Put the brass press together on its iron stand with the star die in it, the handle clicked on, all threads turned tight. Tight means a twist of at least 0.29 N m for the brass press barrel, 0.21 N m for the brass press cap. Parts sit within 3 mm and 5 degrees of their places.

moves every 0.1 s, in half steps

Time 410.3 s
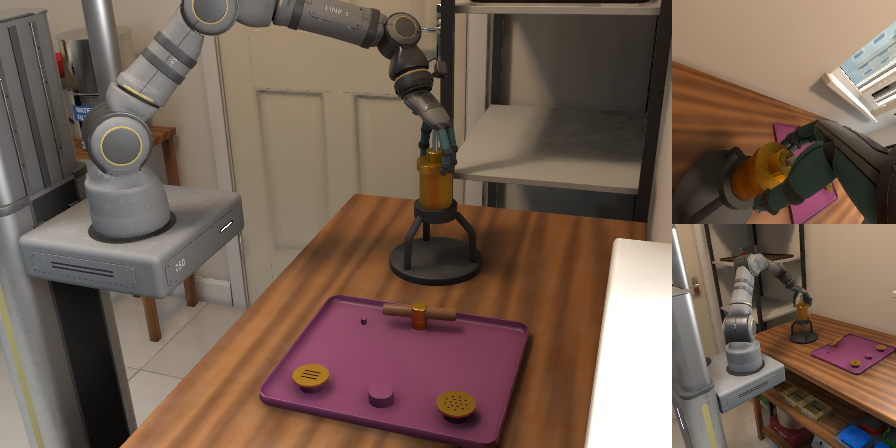C524 R535608549500600500540500409067t512499604i517578606m503578606e444542562

R497502503500362500500m501501500
R497500500501364499500
R499498499501370499500
R499498496501374499500
R501498496501374499500
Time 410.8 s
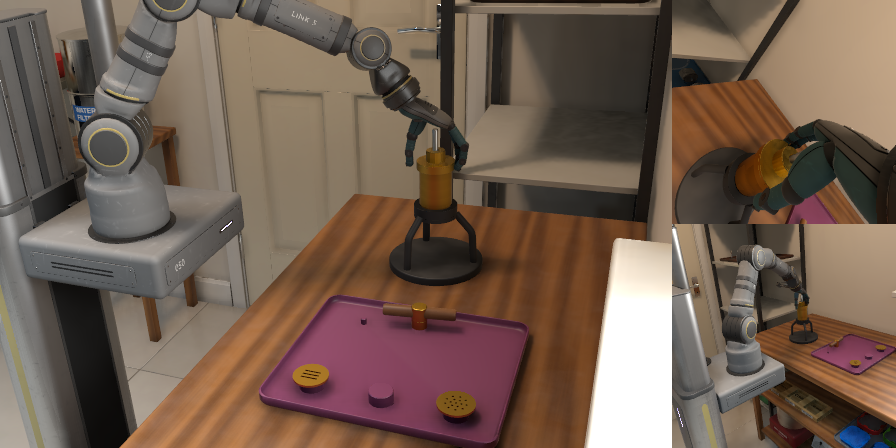C524 R534609550498600499599502489068t513499604i517579606m504580606e435534547

R501496496503372497500
R503494497506366497500e533552375
R503490497506362497500
R504490496507360499500
R503492494507360499500
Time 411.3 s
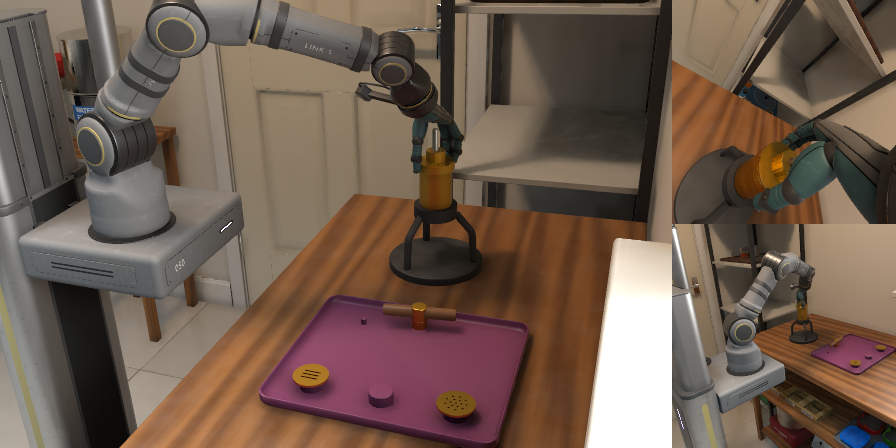C524 R534608550499600498568502573068t513499604i517579606m504580606e443544525

R501496493506362500500
R499502493504394501500
R497504494503436500500
hold
hold
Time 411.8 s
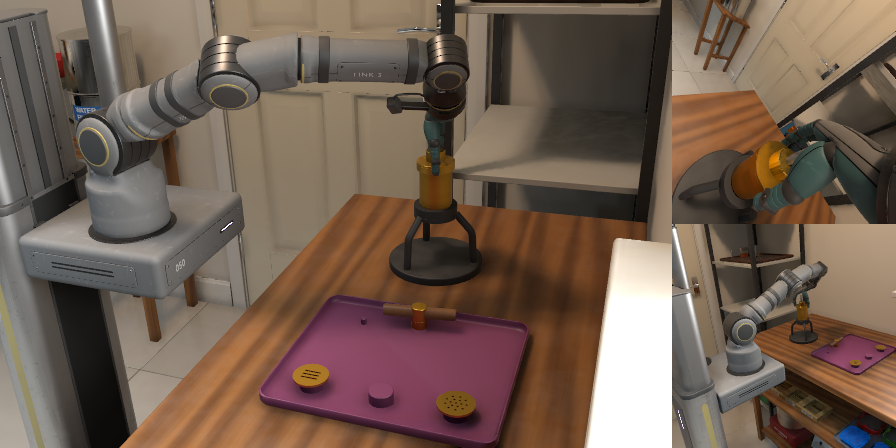C524 R534608549500600500509500600068t513499604i517579606m504580606e457562524

hold
R499500499
Rt500504500i500497500m500497500
Rt500505500i500496500m500496500
R499498499500502500500t500505500m500496500
Rt500505500i500497500m500496500
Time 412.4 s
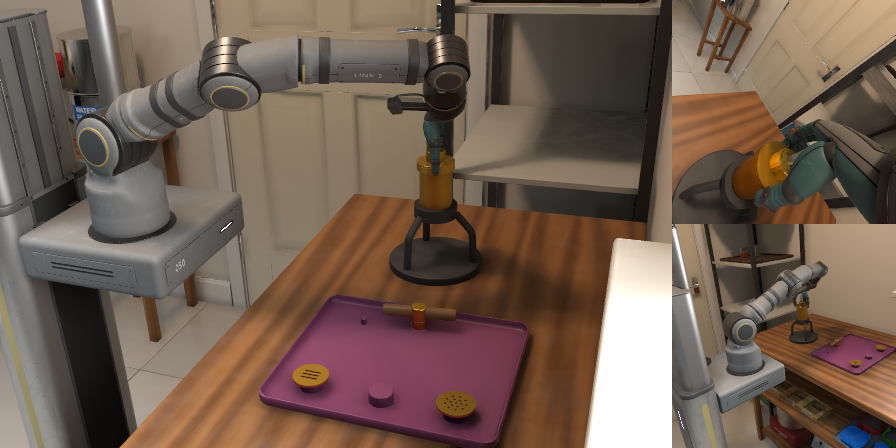C524 R534608549500600500507500600061t513503604i517576606m504577606e457562524

R499498499500508500500t500499500i500501500m500495500
R500498500500518500500t500502500i501500500m500500499
R500498500500540500500t501509500i500496500m500498499
R500498500500576500500t501517499i500491500m500496499
R499498499500610500500t502520499i499489500m500495500
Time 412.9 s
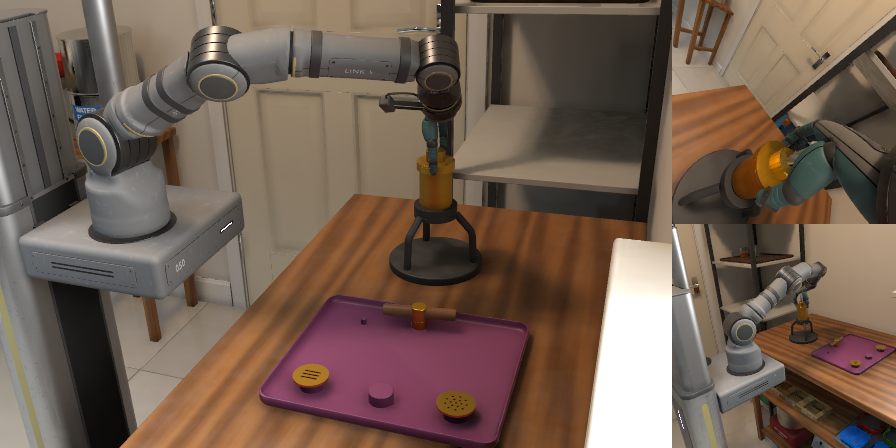C524 R534608549500600500527500596059t512504604i518575605m504575605e452556522

R497500500500632500500m500495500
R497500500500640500500t502520499i499488500m500494500
R499502499500640500500
R499502499499638499500
R499500499499634499500
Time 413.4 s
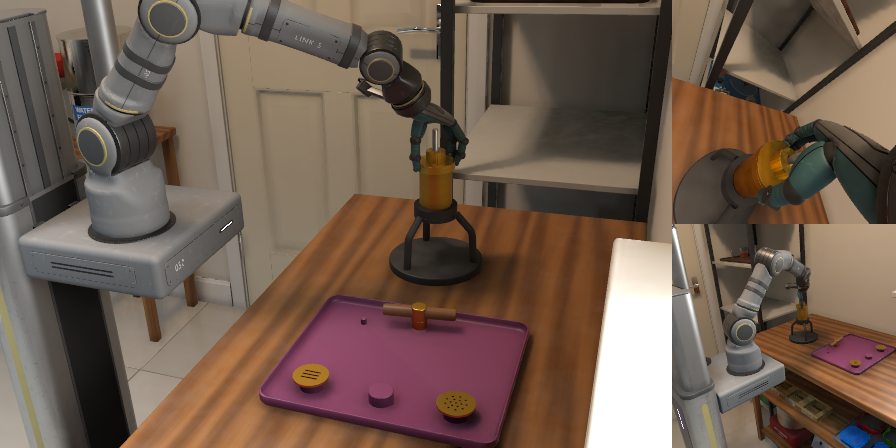C524 R534609549498600499594502535057t511505605i518575606m503575605e437537534

R499498499500630497500
R501498499500632497500
R501498499499636499500t503518498m500492499
R503498497496642499500
R503498497496646499500
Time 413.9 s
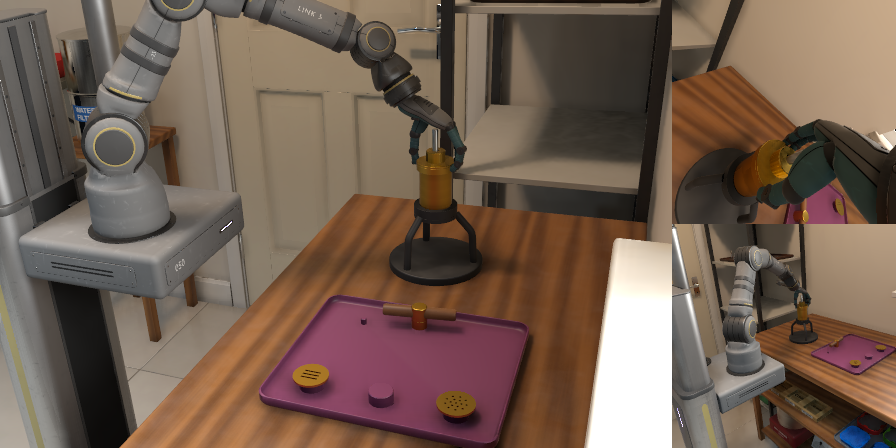C524 R534609549498600502589503454057t513506605i518576606m503575605e438535555

R503498497493646499500
R500498497494644500500
R499498499494630500500
R499498499497610500500i500490500m500495500
R499498499499576501500
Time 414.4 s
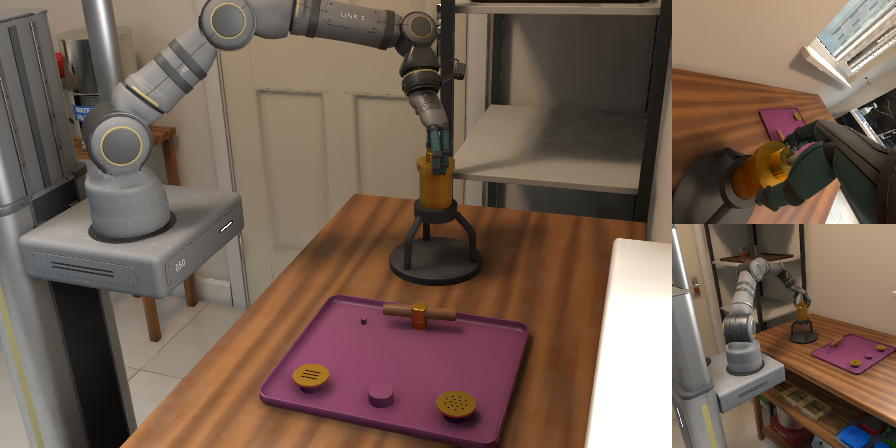C524 R535609549500600500503500400057t513504604i517574606m503574605e453552565

R499498499499542501500
hold
hold
R499498499
hold
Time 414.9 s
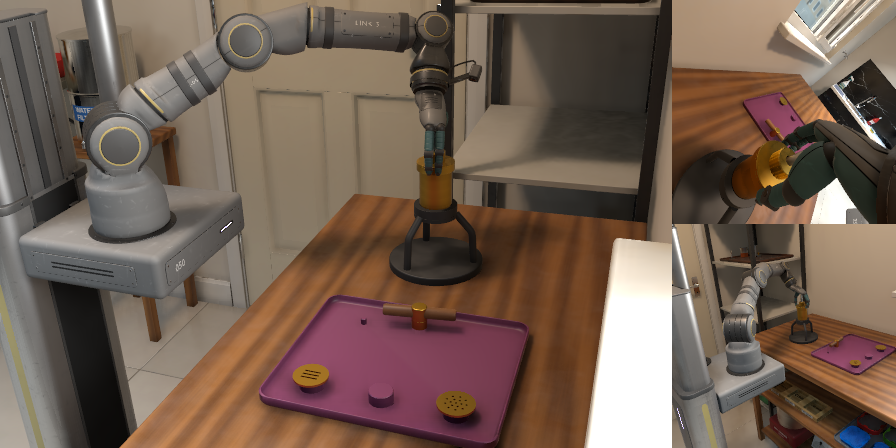C524 R535609549500600500485500401057t513504604i518574606m503574605e458559565

Rt501512500i500493500m500497500
Rt500502500i500499500m500499500
R499498499500494500500t500499500i500501500m500501500
R499498499500488500500t500499500i500501500m500502500
R499498499500466500500t500498500i500502500m500502500
R499498499500430500500t500498500i500503500m500503500
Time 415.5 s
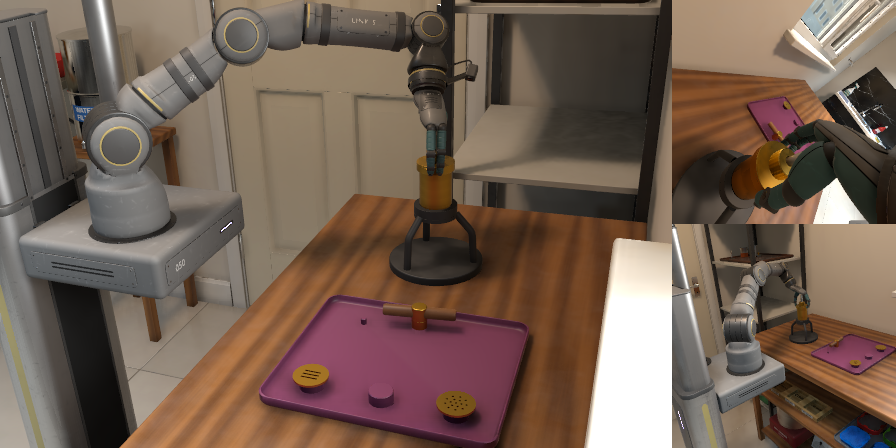C524 R535609549500600500492500400062t513502604i518576606m503576606e456557565

R499498499500396500500t500496500i500504500m500504500
R497498500501374501500i500502500
R496500501501364501500t500498500
R497500503503362500500
R496500501501362499500
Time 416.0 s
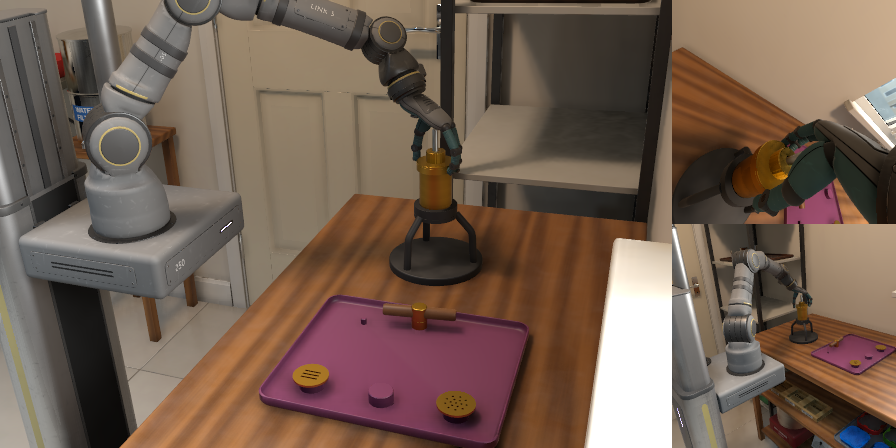C524 R535609549498600500568501427069t513498604i518579606m503580606e440538559

R497500500501366499500t500501501
R499500499501370499500
R500498497500376497500t500501500
R501496496501378496500
R501496496503374497500
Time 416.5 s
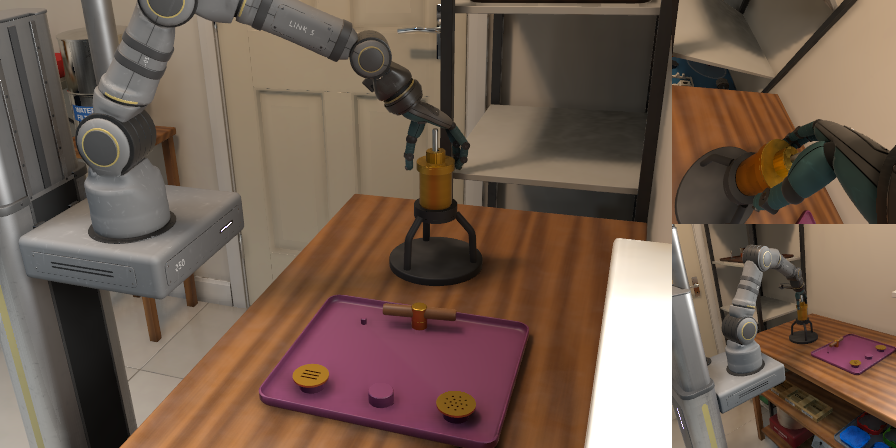C524 R534609550498600498598502518068t513499605i518579606m503580606e435534542

R503494497504368499500
R503492497507364499500e553576387
R501492496507362499500
R501494493507360499500
R501496493506364500500
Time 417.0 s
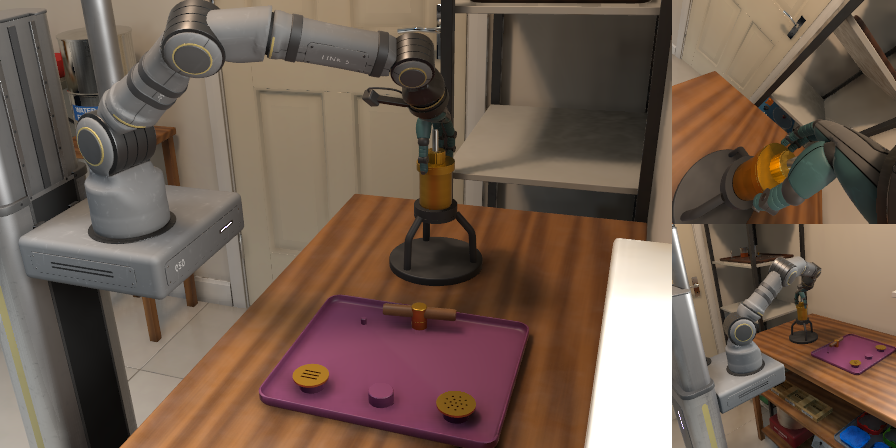C524 R534608550500600499542501591068t513499604i518579606m503580606e446548523

R499500493504396501500
hold
hold
R497500497500492500500
R499500499500498500500
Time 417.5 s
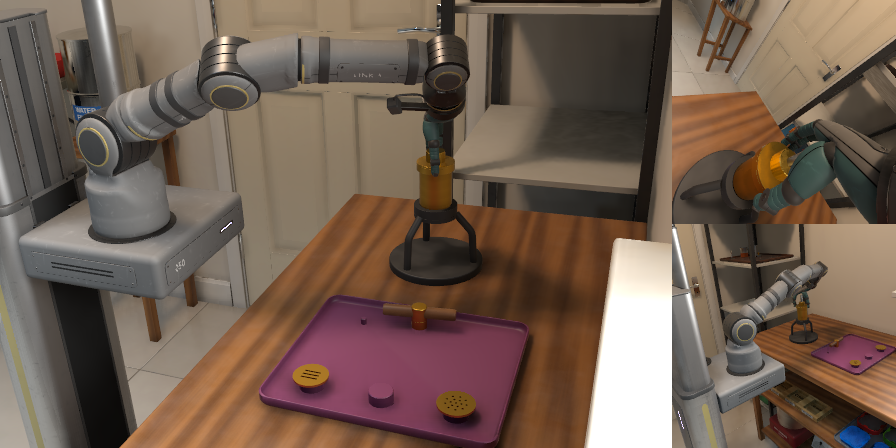C524 R534608549500600500507500600068t513499604i518579606m503580606e457562524

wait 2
Rt500505500i500497500m500496500
R500498500500502500500t500506500
Ri500497500m500495500
R500498497500506500500t500502500i500497500m500495500
R499498499500516500500t500501500i500497500m500495500
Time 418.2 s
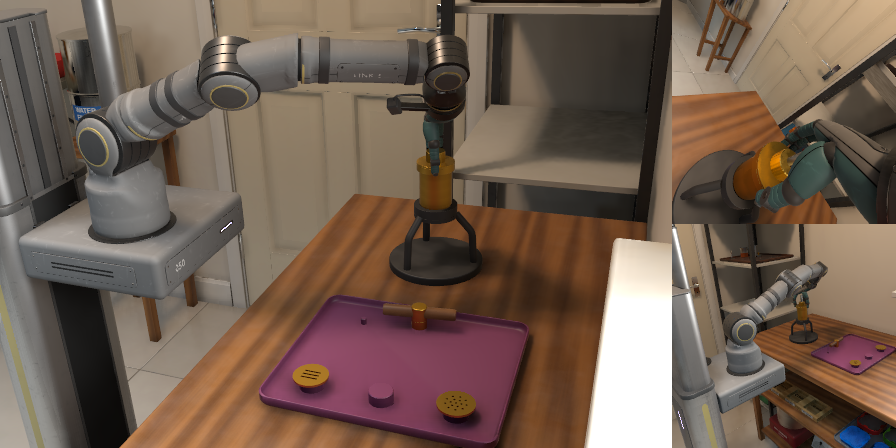C524 R534609549500600500508500600061t513503604i518576606m503576606e457561524

R499498499500532500500i500501500m501500500
R500498500500564500500t501508500i500498500m500498499
R500498500500594500500t501516500i499493500m500496499
R499498501500614500500t502521499i499489500m500494499
R497500500500622500500
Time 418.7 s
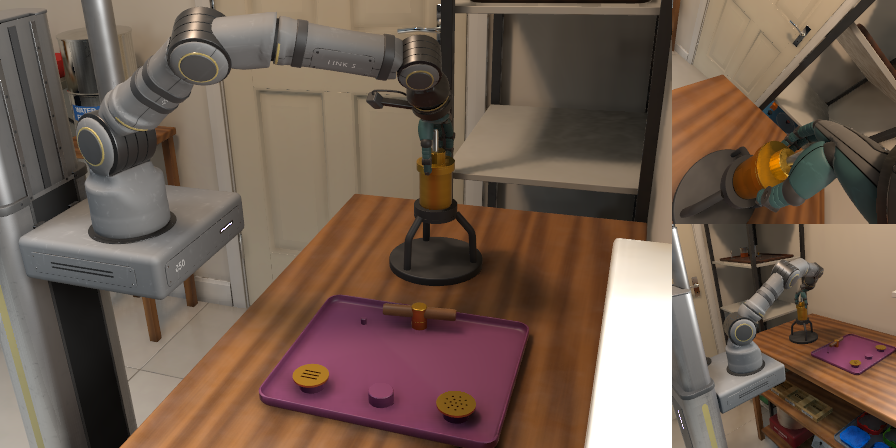C524 R534609549499600499544501590058t512504604i518575606m503575605e447549522

R499500499500626500500t503520499i500489500m500493500
R499500499499628499500
R499500499499628499500
R500500500500626497500
R500498500500626497500
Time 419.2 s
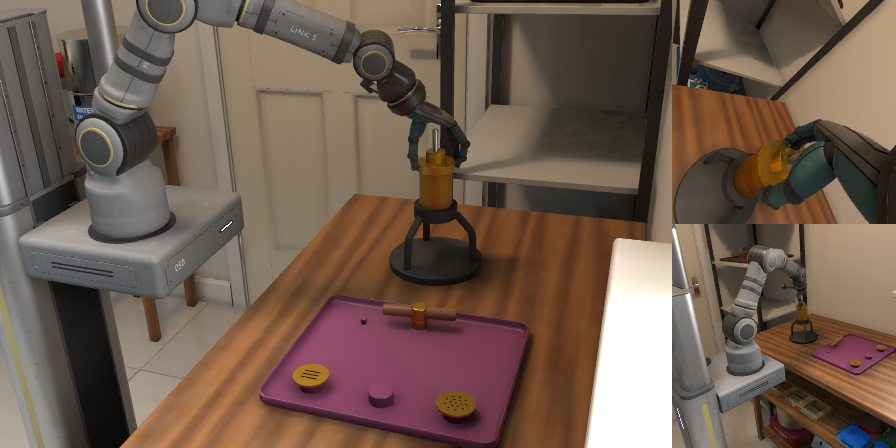C524 R534609549498600499597502522057t512505605i518575606m503575605e436535540

R501498499500624497500
R501496499497612497500
R501496499497594497500
R501496499497562497500
hold
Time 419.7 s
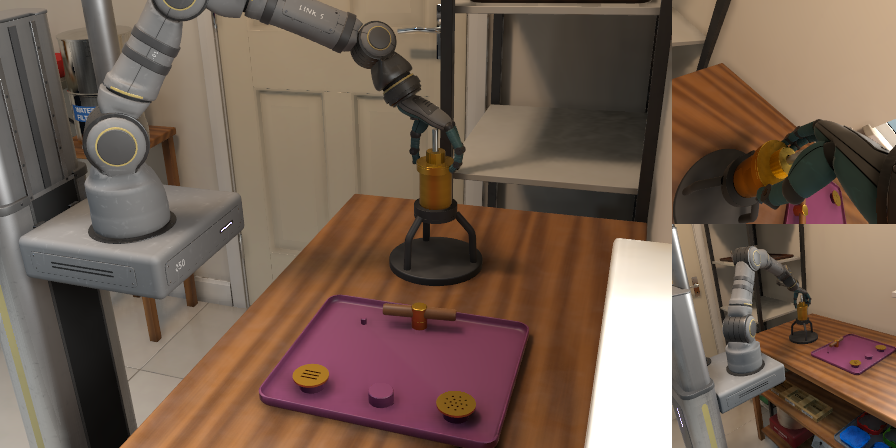C524 R534609549500600501583501445057t513505605i518575606m503575605e437535555

hold
hold
hold
hold
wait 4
R501496496500532500500
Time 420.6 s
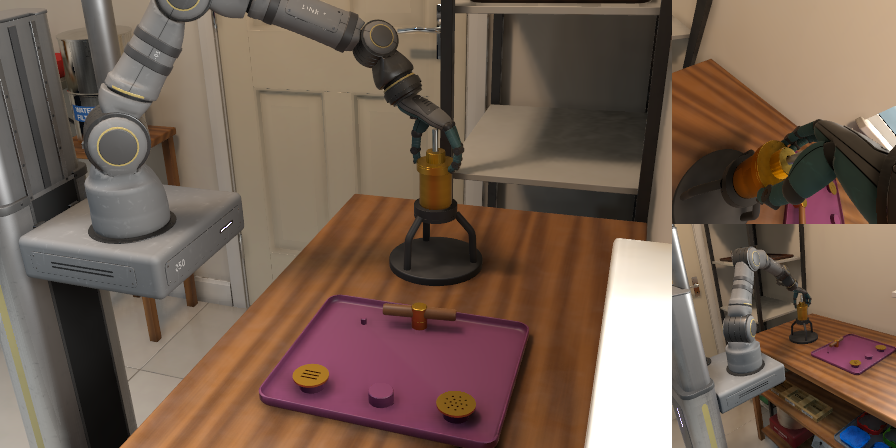C524 R534609549500600500580500441057t512505605i518575606m503575606e438536556

R501496496500558500500
R501496499497556500500
R500496497499536499500t504519499i498489500
hold
R499496496500506500500t507519499
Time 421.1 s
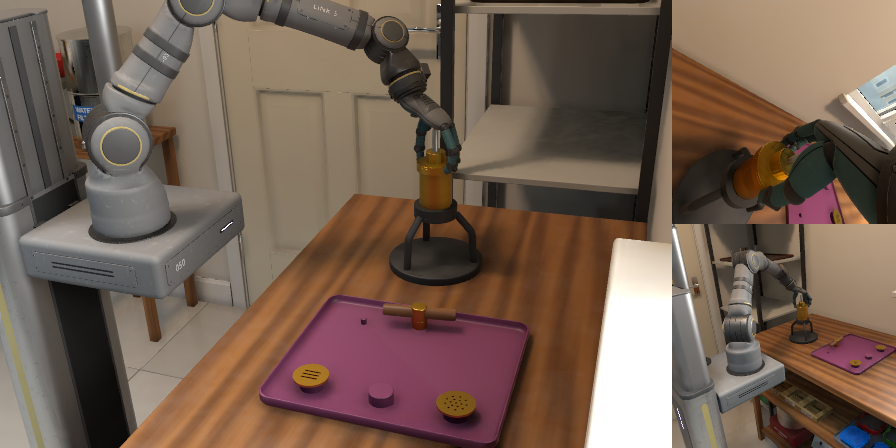C524 R535609549500600500561500421057t510505605i519574606m504575606e441539560

hold
hold
hold
R500498497500532500500
R500498497500558500500
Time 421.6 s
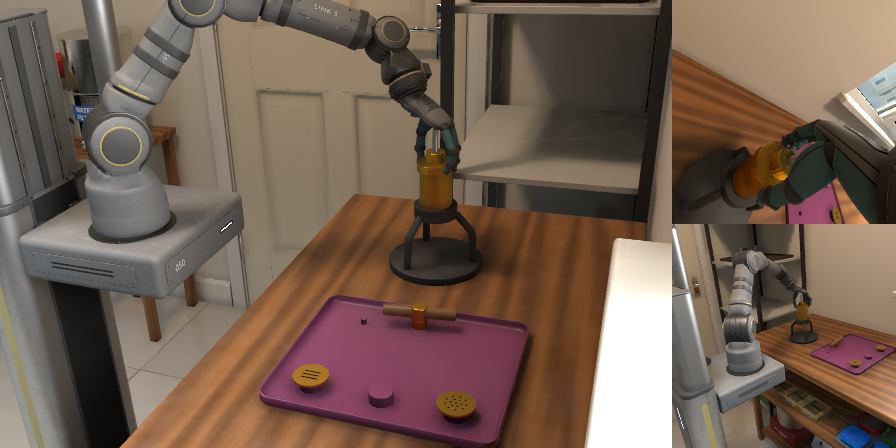C524 R535609549499600500559500419057t512505605i519574606m504575606e442540561

R500498497500558500500
Rt507520498
hold
Rt509520498
hold
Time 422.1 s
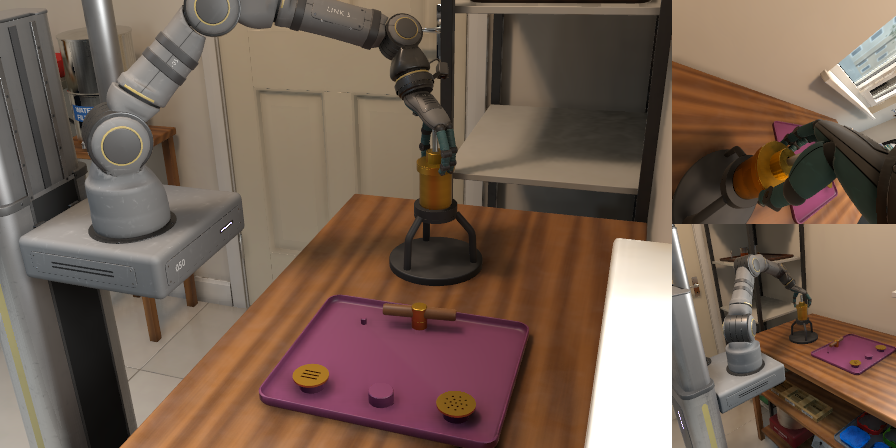C524 R535609549500600500538500407057t510505604i519574606m504575606e446544563

Rt511520498
R497496497500518500500
R499496496500544500500
R500498497500554500500
R497498497500542500500
hold
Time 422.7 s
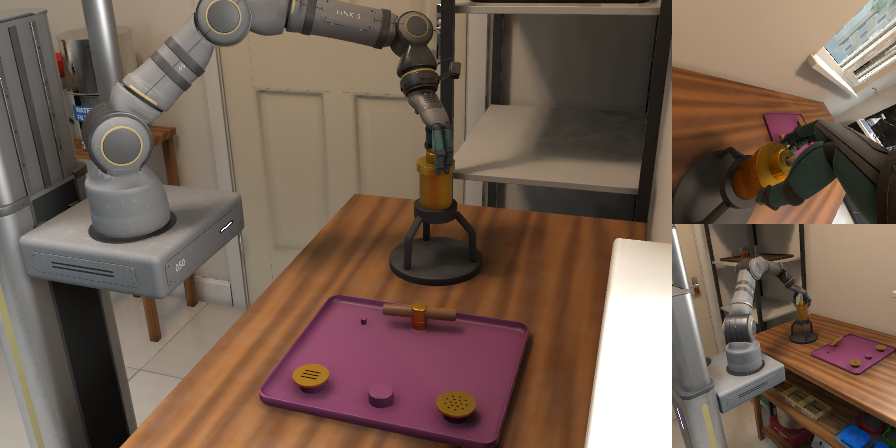C524 R535608549500600500517500401057t512505604i519574606m503575606e450549565

hold
hold
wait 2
Rt510520498i496489499m499493499
R497502497
hold
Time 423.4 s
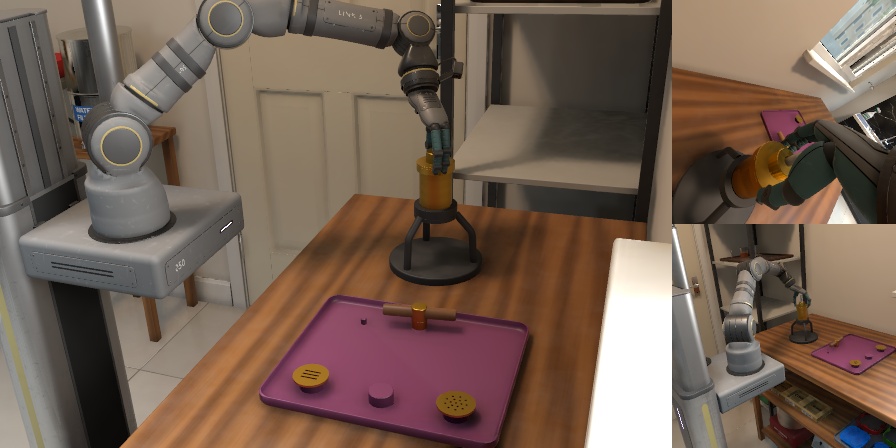C524 R535608549500600501514501401057t512505604i517575606m503574606e451549565

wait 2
Rt505510500i499494500m500497500
Rt500501500i500499500m500499500
R500502497499502501500t500499500i500501500m500501500
R500502497499498501500t501499500i500502500m500502500
R499502499500486500500t501499500i500502500m500503500
R499500499500470500500t501498500i500503500m500503500
